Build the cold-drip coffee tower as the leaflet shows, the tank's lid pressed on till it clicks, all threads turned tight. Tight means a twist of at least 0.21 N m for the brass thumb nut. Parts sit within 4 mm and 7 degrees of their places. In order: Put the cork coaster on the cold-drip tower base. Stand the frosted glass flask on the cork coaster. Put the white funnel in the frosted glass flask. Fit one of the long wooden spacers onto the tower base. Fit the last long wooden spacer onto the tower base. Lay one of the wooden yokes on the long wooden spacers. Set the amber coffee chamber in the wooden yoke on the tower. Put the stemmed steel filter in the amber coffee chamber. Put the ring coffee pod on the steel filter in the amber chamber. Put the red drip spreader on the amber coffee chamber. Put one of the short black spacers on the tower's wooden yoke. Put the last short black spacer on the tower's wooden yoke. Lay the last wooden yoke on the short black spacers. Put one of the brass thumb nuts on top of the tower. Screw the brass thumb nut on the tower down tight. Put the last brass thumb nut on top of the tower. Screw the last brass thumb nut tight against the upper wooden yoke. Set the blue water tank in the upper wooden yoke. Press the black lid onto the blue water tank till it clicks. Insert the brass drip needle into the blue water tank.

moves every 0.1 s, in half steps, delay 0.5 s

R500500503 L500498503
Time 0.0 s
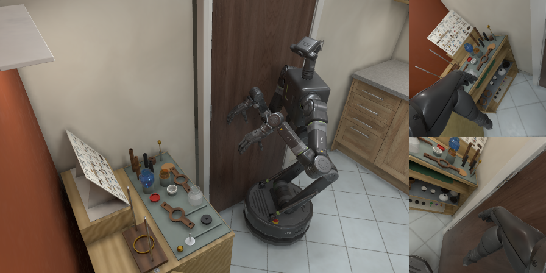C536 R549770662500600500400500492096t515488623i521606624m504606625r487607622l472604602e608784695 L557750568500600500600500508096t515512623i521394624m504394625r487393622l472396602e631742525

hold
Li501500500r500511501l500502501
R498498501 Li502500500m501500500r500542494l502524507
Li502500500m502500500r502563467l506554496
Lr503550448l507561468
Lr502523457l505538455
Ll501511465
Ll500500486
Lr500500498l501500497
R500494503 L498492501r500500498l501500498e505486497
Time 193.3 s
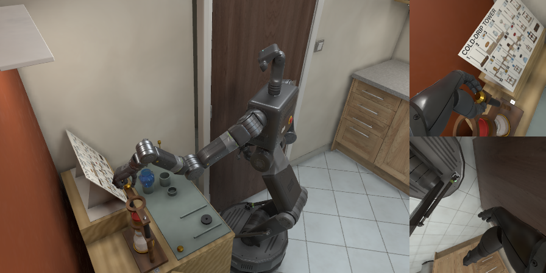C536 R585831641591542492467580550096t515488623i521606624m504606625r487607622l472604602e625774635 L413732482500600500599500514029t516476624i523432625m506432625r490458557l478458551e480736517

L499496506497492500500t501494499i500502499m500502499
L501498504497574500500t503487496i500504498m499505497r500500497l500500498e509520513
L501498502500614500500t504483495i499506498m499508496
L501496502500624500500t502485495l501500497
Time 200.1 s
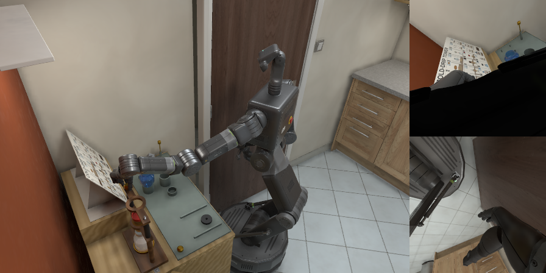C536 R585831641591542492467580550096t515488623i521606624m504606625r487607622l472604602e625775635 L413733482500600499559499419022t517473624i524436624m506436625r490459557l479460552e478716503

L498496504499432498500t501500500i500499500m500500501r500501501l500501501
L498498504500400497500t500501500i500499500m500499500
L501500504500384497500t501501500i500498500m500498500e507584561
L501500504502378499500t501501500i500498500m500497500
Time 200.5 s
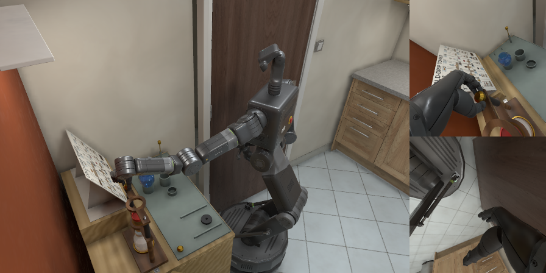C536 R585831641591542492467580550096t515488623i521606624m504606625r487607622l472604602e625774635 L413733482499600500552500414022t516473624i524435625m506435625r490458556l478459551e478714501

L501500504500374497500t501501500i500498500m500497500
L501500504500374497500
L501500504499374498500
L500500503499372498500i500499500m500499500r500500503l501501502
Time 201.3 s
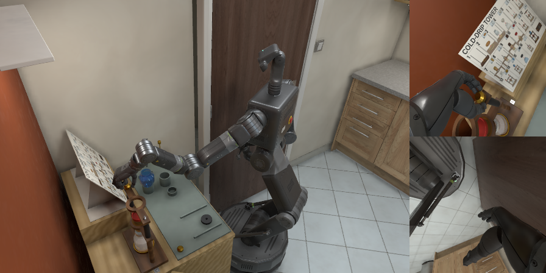C536 R585831641591542492467580550096t515488623i521606624m504606625r487607622l472604602e625774635 L413732482500600501599500516030t516476625i524432625m506431625r490459557l478460552e480736518

L499496506497504500500t501493498i499501500m500501499
L501498504499580498500t503486496i499504499m500505497r500500497l500499498
L501498502499616498500m500506497l501500497
L500496500498624501500t501492498i499503499m500505498r500500497l501500497
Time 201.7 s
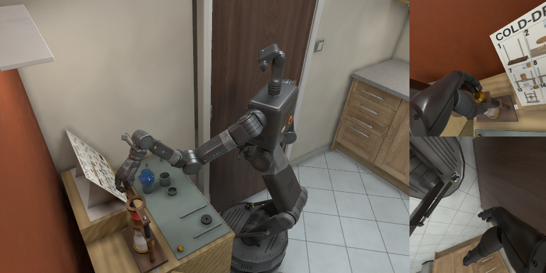C536 R585831641591542492467580550096t515488623i521606624m504606625r487607622l472604602e625774635 L413733482500600501554499584029t515475625i524432625m506432626r490460562l479461556e478737527

L498496501498624501500t500490497i499504498m500505498r500500497l501499498
L500496503500624500500t500487496i499505498m500505498l500500498
L500496503500624500500t500484495i499506498m500506497r500500497l500500498
L500496503501624502500t500482494m500507497l500500498
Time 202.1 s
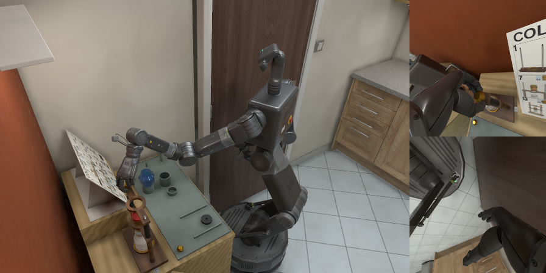C536 R584832641591542492468580550096t515488623i521606624m504606625r487607622l472604602e624774635 L413733482500600501544499590023t515472624i524434625m506433625r490460565l479461559e475734535

L500496503501624502500t500481494i499507498r500499497l500499498
L500494503503622500500l500499498
L498494504500616500500l500499498e503418414
L498494504500596500500t499486496i500505499m500505498e509420420
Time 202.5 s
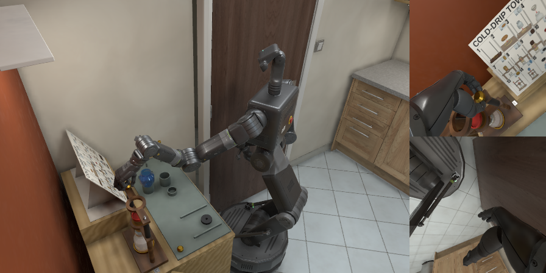C536 R585831641591542492467580550096t515488623i521606624m504606625r487607622l472604602e625775635 L413733482501600500596499528023t516472624i523435624m506435625r490460561l479460555e477735527

L498496504503528500500t499495499i500502500m500502500l500500501
L500496503503454500500t499500500i500499500m500499500r500500501
L499496506500404500500t499501500i499499500m500499500
L501498504500384497500t500501500i499498500m500497500
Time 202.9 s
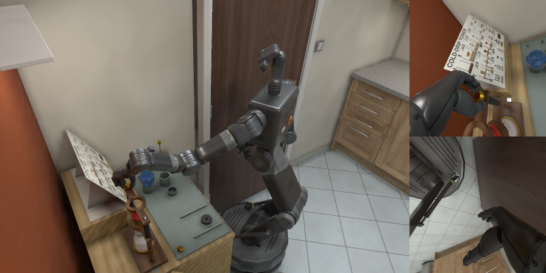C536 R585831641591542492467580550096t515488623i521606624m504606625r487607622l472604602e625774635 L413733482500600499586499449022t516472624i523435624m506435624r490459558l479460553e477726512

L501500504502376499500m500498500
L501500504502372499500i500500499
L501500504500372500500i500501500
L498500504499374498500t501499499i500501500
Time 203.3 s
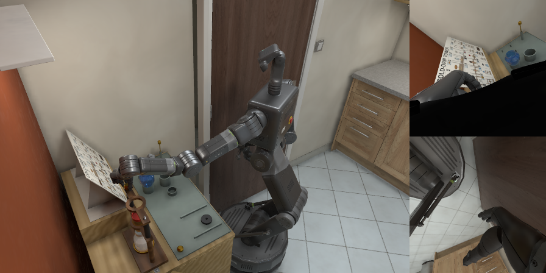C536 R585831641591542492467580550096t515488623i521606624m504606625r487607622l472604602e625774635 L412733481499600500570500429024t517474624i524434625m506435625r490459557l478459553e479721504

L500500503499374498500
L500498503499374498500t499500500i501498501m500499501r500501502l500501502
L500498503500372500500t498502501i501503501m500504501r500501508l501502507
L500498503500372500500t499494499i500502499m500503499r499500506l501501505e461448562
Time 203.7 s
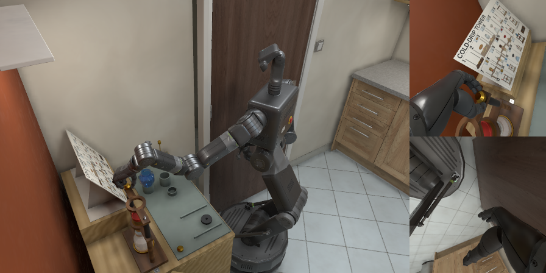C536 R585831641591542492467580550096t515488623i521606624m504606625r487607622l472604602e625774635 L413733482500600500600500499028t516475624i523433625m506432625r491459558l478459553e480735516

L500498503497430500500t501484496i499507498m500507497r499499501l501500501e469458566
L499496506497522500500t502479494i499508497m500508496r500500497l501500497
L501496504499590498500m500509497r500500497l501500497
L501496502499620498500t503483495i499508498r500500497l500500498
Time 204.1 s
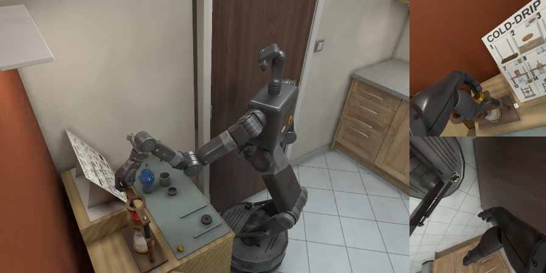C536 R585831641591542492467580550096t515488623i521606624m504606625r487607622l472604602e625774635 L413733482500600501568500573028t516475624i523433625m506432625r491459559l478460553e479738526

L500496500498624501500r500500497l500500498
L500496503498624501500l500500498
L500496503498624501500t500482495r500499497l500499498
L498496504500626500500
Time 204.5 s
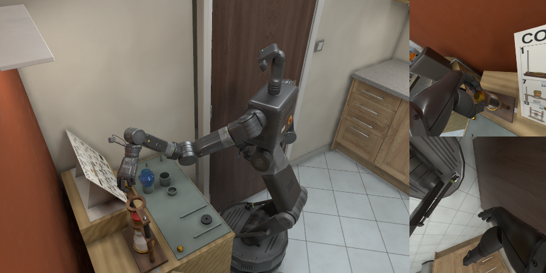C536 R584832641591542492467580550096t515488623i521606624m504606625r487607622l472604602e625774635 L412733482500600501530499595023t514472624i524435625m506434625r490459563l479461557e474732536

L500496503501626502500
L500496503501626502500t500483495m500507497r500499499l500499498
L500496503501620502500
L498494504500612500500t499484495i499507498m500506497r500499499e502416417
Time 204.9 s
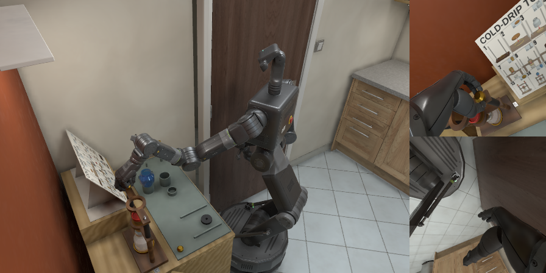C536 R585831641591542492467580550096t515488623i521606624m504606625r487607622l472604602e625774635 L413733482500600500590500544022t516472624i524435625m506435625r490460559l479461554e477736529

L499496506502582499500t499490498i499504499m500504499e509430427
L501496504502512499500t499497500i500501500m500501500l500500501
L501496504501442502500t500501500i500499500m500499500r500501501
L501498504500398500500t500501500i500499500m500499500
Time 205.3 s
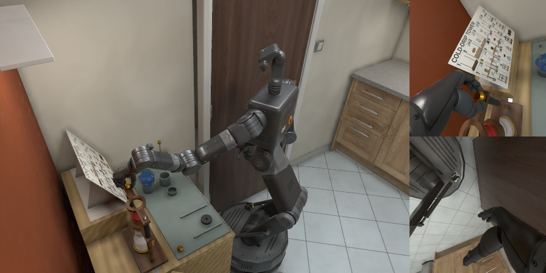C536 R585831641591542492467580550096t515488623i521606624m504606625r487607622l472604602e625774635 L413733482500600499593500463022t516473624i524436625m506436625r490459557l478459552e477728515

L501500504500382500500t501501500i500498500m500498500
L500500503502376499500i500498500m500498500e506566567
L500500503500376500500
L500498503499376498500
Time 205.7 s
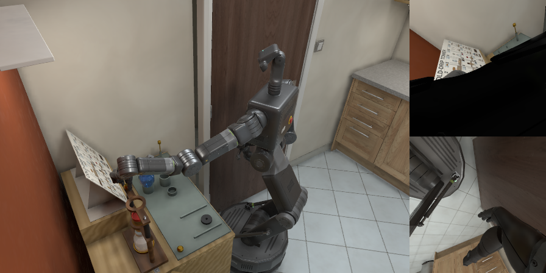C536 R585831641591542492467580550096t515488623i521606624m504606625r487607622l472604602e625774635 L413733482500600500562500422023t516473624i524435625m506435625r490458556l478459551e478718503

L498498504499376498500t499500500m500499500r500500502l500500501
L498498504499374498500i500499500m500498500r500502503l500500503
L498498504499374498500t499497500i499501500m500501500r500501508l501502507
L500498503499374498500i499500500m500501500
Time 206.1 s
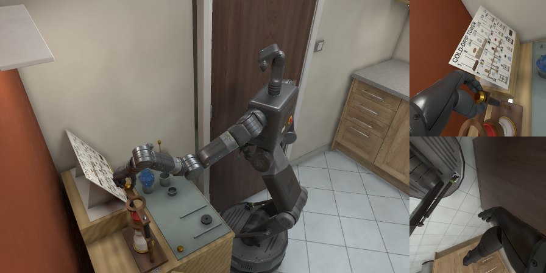C536 R585831641591542492467580550096t515488623i521606624m504606625r487607622l472604602e625774635 L413733482500600500599500484028t516476625i524433625m506433625r490459557l478459552e480733513

L500498503499380498500t500492498i499503499m500503499r500499504e463446561
L500496503496450498500t501486496i499506499m500506498r500499498l500500499e474464560
L499496506496540498500t502479494i499509498m500508497r500500497l501500497
L500498503497602500500t503482494
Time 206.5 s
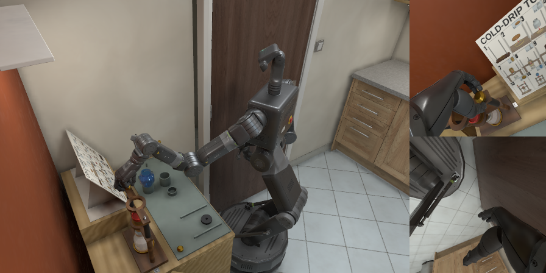C536 R585831641591542492467580550096t515488623i521606624m504606625r487607622l472604602e625774635 L413733482500600501579500562029t516476625i524432625m506432625r490459559l478459553e480738524

L500498500500622500500t502482495i499509498m499509497r499500497l501499498
L500496500500624500500l500500498
L498496501498624501500r500500497l500500498
L498496504498626501500m500507498r500499497l500500498
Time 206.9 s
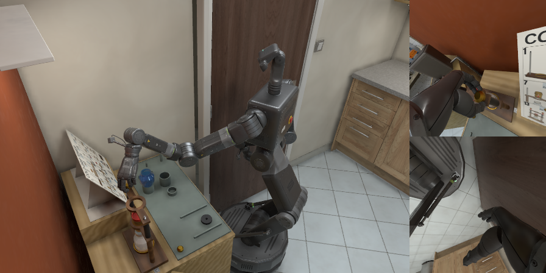C536 R585831641591542492467580550096t515488623i521606624m504606625r487607622l472604602e625774635 L413733482499600501521499598024t514472624i523433625m506433625r491460565l479461559e474731535

L498496504500626500500
L498496504500626500500t500483495i499506498m501505498r500499498l500499498
L498496504500624500500t500484495r500499498
L498496504502618499500t500485495m500504498l500499498
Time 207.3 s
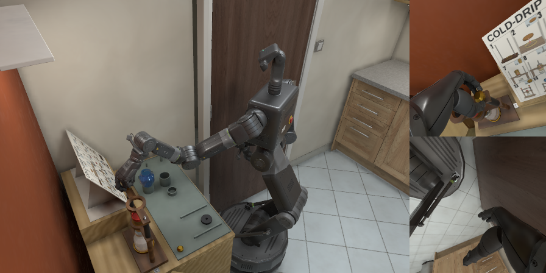C536 R585831641591542492467580550096t515488623i521606624m504606625r487607622l472604602e624774635 L413733482500600501581499558022t515472624i523434625m505435624r490460561l479460555e477736531

L498496504502612499500t500485496e506414412
L500496503503588500500t499484496r499499499l500499499
L502498503503550500500t499482495m500504499e508450453
Lt498482495i500507498
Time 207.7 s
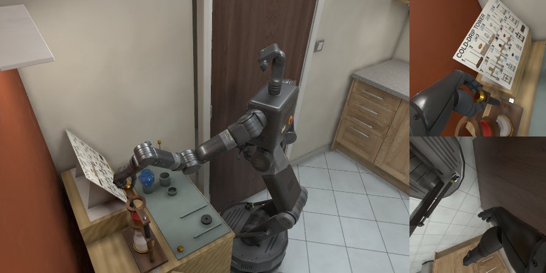C536 R585831641591542492467580550096t515488623i521606624m504606625r487607622l472604602e624774635 L413733482500600499598500479022t515472624i523435625m506435625r490459558l479460553e477730518

Lt498483495
hold
L499498506499496498500t499487496i499505498
L499498506499464498500t500495499i499502500m500502500
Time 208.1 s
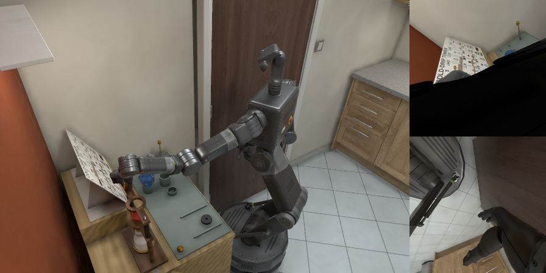C536 R585831641591542492467580550096t515488623i521606624m504606625r487607622l472604602e625775635 L413733481500600499559499419023t516472624i523434625m506436624r490458556l478459551e478716503

L499498506500428497500t500501500i500499500m500499500
L499498506502398499500i500499500
L500498503502384499500t501501500i500498500m500498500e505580563
L501500504502378499500t502501500i500497500m500497500
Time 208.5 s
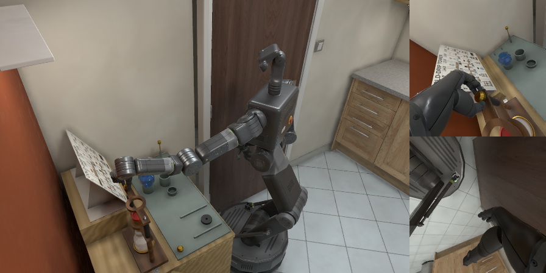C536 R585831641591542492467580550096t515488623i521606624m504606625r487607622l472604602e625774635 L413733481499600500552500414022t515472624i524435625m506435625r489457556l478458551e478714501

L501500504500374497500i500499500
L501500504500374497500
L500500503500374497500r500500501l500500501
L500500503499372498500i500499500r500500503l500501504
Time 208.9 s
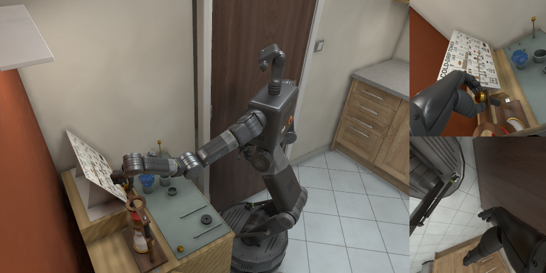C536 R585831641591542492467580550096t515488623i521606624m504606625r487607622l472604602e625774635 L412733482499600500581500441026t514475625i524434625m506434625r489457556l478458551e480725506

L498500504499372498500t499501500m500499500r500501503l500501503
L498498504499372498500t499495500i500503501m500504501r501502509l501502507
L500498503499372498500e463450558
L500496503497422500500t500495500i500504500m500505500e469456566
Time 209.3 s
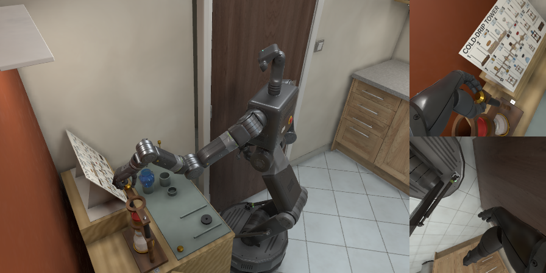C536 R585831641591542492467580550096t515488623i521606624m504606625r487607622l472604602e625775635 L413733482500600500598500518029t516476625i524432625m506431625r489457556l478458551e480737518

L499496506497512500500t501495499i499501499m500501499r500500501
L500498503497586500500t502490497i499503498m500503497r499500497l501500498
L501498502500618500500t502490497m500505497
L503496500500624500500t500492497m500504498r500500497l501500497
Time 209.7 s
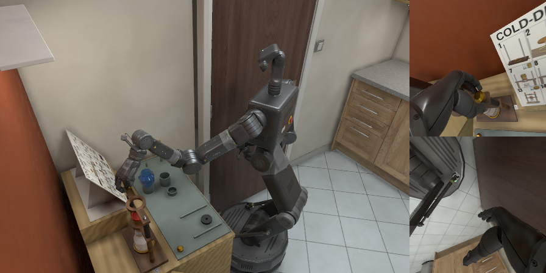C536 R585831641591542492467580550096t515488623i521606624m504606625r487607622l472604602e625775635 L413733482500600501553499585029t515475625i524432625m506431625r490459561l478460555e478736528

L501496502498624501500t500488496i499504499m500505498r500500497l501500498
L498496501498626501500t500484496i499506499m500507498l501500498
L498496501500624500500t500482495i499507498m500508497r500500497l500500498
L498496501500626500500l500500498
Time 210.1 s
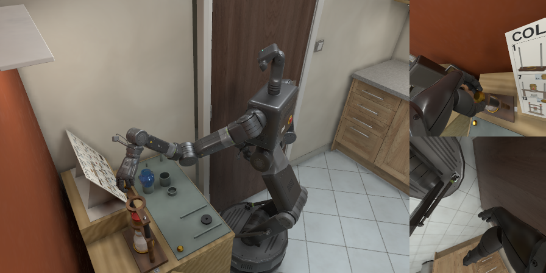C536 R584832641591542492467580550096t515488623i521606624m504606625r487607622l472604602e625774635 L412733482500600501546499589024t515472624i523434625m506433625r490460565l479461559e475734535

L498496501501624502500t499481494r500499497l500500498
L500494503503622500500l500499498
L498494504502614499500m500506498r500499498e503416414
L498494504502590499500t499487496i500504499m500504498e510422424
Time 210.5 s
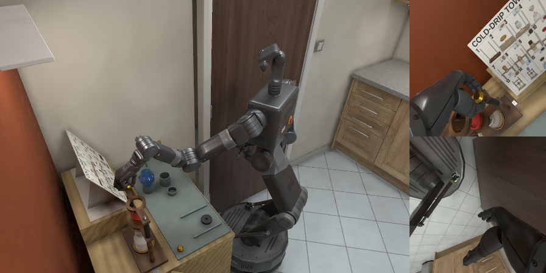C536 R585831641591542492467580550096t515488623i521606624m504606625r487607622l472604602e625774635 L413733482500600500596500526023t516472624i523435625m506435625r490460561l479461555e477735527

L500496503501518502500t499496499i500501500m500501500r500500501l500501501
L500496503501448502500t500501500i500499500m500499500
L499496506500400500500t500502500i499499500m500499500
L501498504502382499500t500501500i499498500m500498500
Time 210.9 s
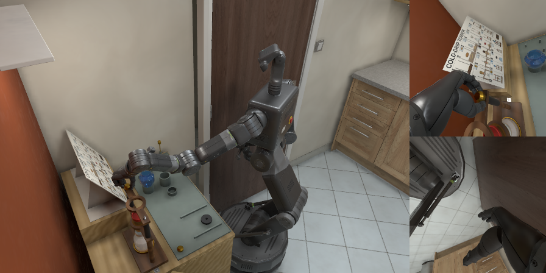C536 R585831641591542492467580550096t515488623i521606624m504606625r487607622l472604602e625774635 L413733482500600499584499446022t516472624i523436624m506435624r490459558l479460553e477725511

L501500504502374499500m500498500
L500502503502372499500i500500499
L500500503502372499500i500501500e499536567
L500500503500374497500
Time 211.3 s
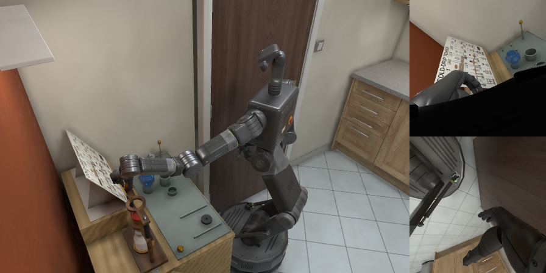C536 R585831641591542492467580550096t515488623i521606624m504606625r487607622l472604602e625774635 L412733482499600499571500430025t516474624i524434625m506435625r490459558l478461553e479722505

L500498503499372498500
L500498503499374498500t499499500i501499501m501500501r500501504l501500504
L500498503499372498500t499497500i501500501m501501501r500501507l501500506
L500498503499376498500t500491498i500503499m500503499r500500505l500500504e462448557
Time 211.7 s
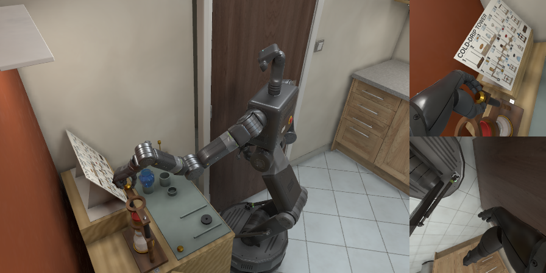C536 R585831641591542492467580550096t515488623i521606624m504606625r487607622l472604602e625774635 L413733482499600500600501502028t516476624i523433625m506433625r490459559l478461553e481736516

L500496503497438500500t501484496i499507498m499507497r500499500l500499500e471462560
L501496504497530500500t503480494i499509497m499508496r500500497l501500497
L501496502497596500500m500508497r500500497l501499497
L501496502498620501500m500509497r500500497
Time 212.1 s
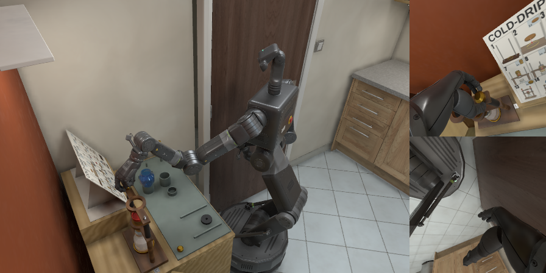C536 R585831641591542492467580550096t515488623i521606624m504606625r487607622l472604602e625774635 L413733482500600501566500575028t516475624i523433625m506432625r490460560l479461554e479737527

L500496500500624500500t502482495r500500497l500500498
L498496501500626500500l500500498
L500496503500624500500m500507497r500500497l500500498
L498496504500624503500
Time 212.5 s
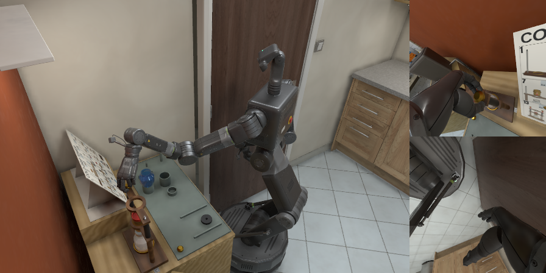C536 R584831641591542492467580550096t515488623i521606624m504606625r487607622l472604602e625775635 L412733482500600501532499595022t514472624i524435625m505434625r490459563l479460557e474732536

L498496504501626502500t500482495m501506498r499499498l500499498
L498496504500626500500
L500496503500620500500
L498494504500614500500t499483495i498506499r500498499l500499499e506416412
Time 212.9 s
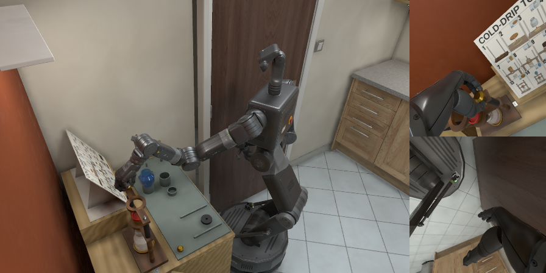C536 R585831641591542492467580550096t515488623i521606624m504606625r487607622l472604602e625775635 L413733482501600500591499542022t516472624i524435625m505435624r491460559l479460554e477736529

L498496504503578500500t499490497i499504499m500503498r500499500e512434427
L501496504503504500500t500498500i500501500m500501500r500501500l500501500
L501496504502436499500t500501500i500500499m500499500l500501501
L499498506502396499500t500501500i500499500m500499500r500501500
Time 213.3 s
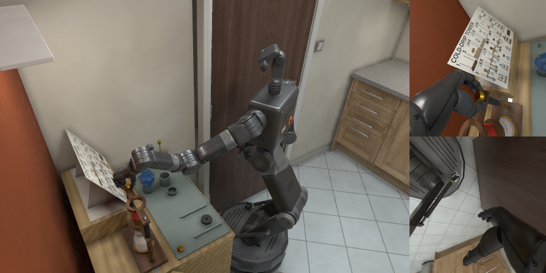C536 R585831641591542492467580550096t515488623i521606624m504606625r487607622l472604602e625775635 L413733482500600499592499461022t516472624i524435625m506435625r490459557l479459552e477728515

L501498504502382499500t500501500i500498500m500498500
L501500504502376499500i500498500m500497500
L501500504499372498500i500499500m500498500e503552569
L500502503499372498500
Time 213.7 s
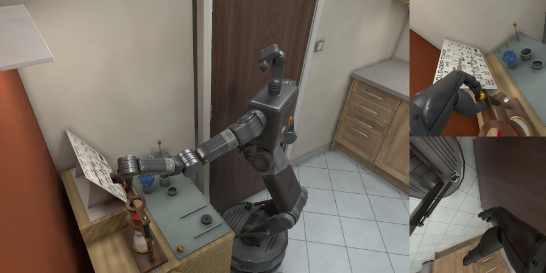C536 R585831641591542492467580550096t515488623i521606624m504606625r487607622l472604602e625774635 L412733481499600500563500423024t516473624i524434625m507435625r490458557l478459551e478718503

L498500504499374498500t501500499
L498498504500376500500t500501499i500499500m500499500r500500502l501501503
L500498503499376498500t500496500i499501501m500501501r500500509l501502508
L500500503499374498500i499503500m500504500
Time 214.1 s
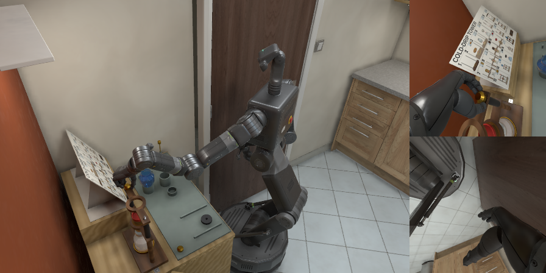C536 R585831641591542492467580550096t515488623i521606624m504606625r487607622l472604602e625774635 L413733482499600500599501485028t515476625i524433625m507433625r490459557l478459552e480733514

L500498503499384498500i500504500r500500506e461446559
L500496503497458500500t500497499i500501499m500501499e476468556
L499496506499546498500t501489497i500503499m499503499r500500498l500499498
L502498503499604498500t502483495i499506498m499507497r500500497l501500497
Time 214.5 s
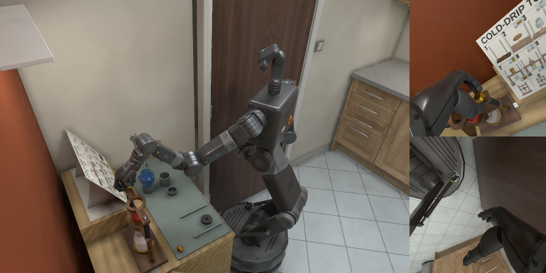C536 R585831641591542492467580550096t515488623i521606624m504606625r487607622l472604602e625774635 L413733482499600501577500563029t516476624i524432625m507431625r490460557l478460553e479738525

L503498500499620498500t501488497i499505499m500506498r500500497l501499497
L503496500498624501500t501487497i499505499m500507498r500500497l501499497
L501496502498626501500t500485495i499507498m500507497r500500497
L500496503500624500500t500483495m500508497r500500497l500500498
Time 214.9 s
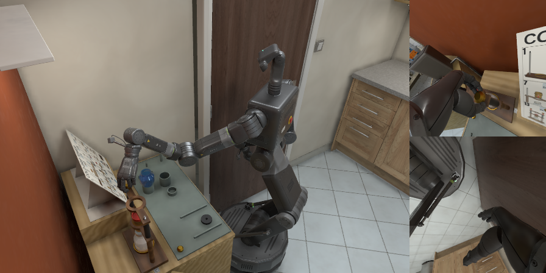C536 R585831641591542492468580550096t515488623i521606624m504606625r487607622l472604602e625775635 L412733482499600501523499597025t515474625i524435625m507433625r490460566l479461560e474731536

L498496501500626500500t499483495m500507497r500500497l500500498e501466418
L498496501501626502500l500500498
L498496501501624502500r500499497l500499498
L498496501502616499500
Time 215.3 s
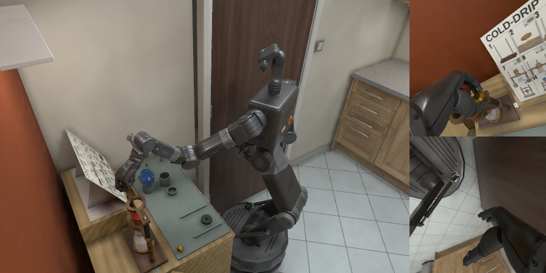C536 R585831641591542492467580550096t515488623i521606624m504606625r487607622l472604602e625774635 L413733482500600500583499556023t516472624i524435625m506434625r490460562l479460556e477736532

L498496504502610499500e504410416
L500496503502586499500t497483495m500506498r499499499l500499499
L501498502503546500500e507452458
hold
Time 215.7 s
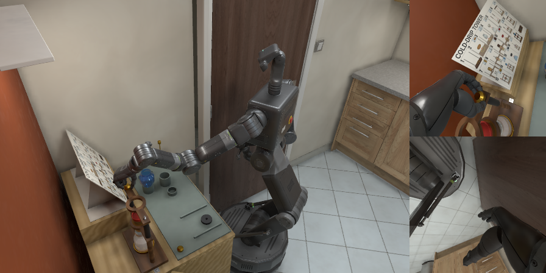C536 R585831641590542492467580550096t515488623i521606624m504606625r487607622l472604602e625774635 L413733482500600499597500476022t517472624i524436624m506435624r490460559l479460553e477730517

Lt496485495m500505498r500498499l500500499
Lt495485495i499506498
L498496504499494498500t496489497i499505499m500504499r500499500
L498496504499462498500t499496499i500502499m500501499r500501500
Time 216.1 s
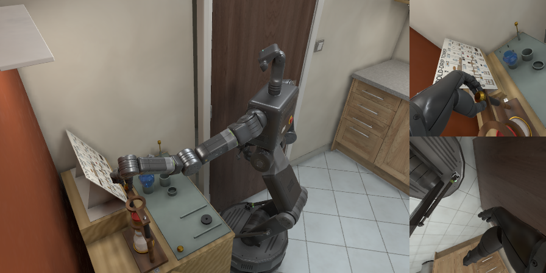C536 R585831641591542492467580550096t515488623i521606624m504606625r487607622l472604602e625774635 L413733482500600500557500418022t518472624i524435625m506435624r490459557l478459552e478716503

L498496504499424498500t501501500i500499500m500499500l500500501
L498498504500396497500t501501500r500501500
L501500504500382497500t501501500i500498500m500498500
L502500506502376499500t501500500i500498500m500498500e506570570
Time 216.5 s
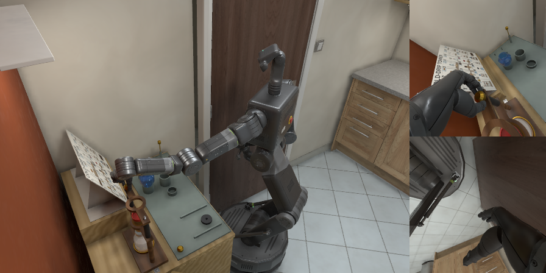C536 R585831641591542492467580550096t515488623i521606624m504606625r487607622l472604602e625774635 L413733482499600500552501414022t517472624i524435625m506435625r490457556l478458551e478714501

L501500504502374499500i500499500m500498500
L500500503502372499500t501500500
L500502503499374498500t500501500r500500501l501500501
L500500503499372498500r500501502
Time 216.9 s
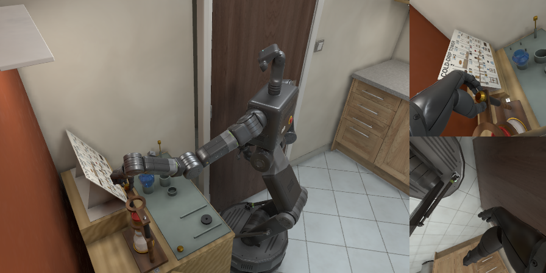C536 R585831641591542492467580550096t515488623i521606624m504606625r487607622l472604602e625774635 L412733481499600500582500442026t516475624i524434625m506434625r490458556l478458551e479725506

L500498503499374498500t498499500i500498501m500499501r500501504l501501504
L498498504499374498500t498495500i500503501m500504501r500501509l501503507
L500498503499372498500r500501508e461448559
L500496503499428498500t499498500i500501500m500500499e469458564
